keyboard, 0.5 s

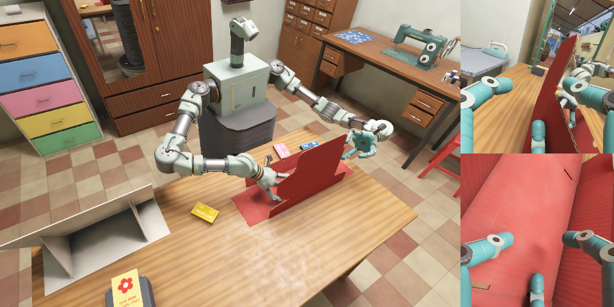R 230 846 628, 75 66 4, 38 -37 -85, 64, tips 0 -39 146, 36 21 147, -34 19 146. L 462 655 658, -79 -8 -61, -38 -71 59, 66, tips 0 42 147, 35 -20 146, -36 -19 146. Base. Camera 876, 0 71 70, 100 -1 0

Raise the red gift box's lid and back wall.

R> z19 middle -1 2 0 L> d40 f48 s84 i5 q18 l12 middle -1 -1 0
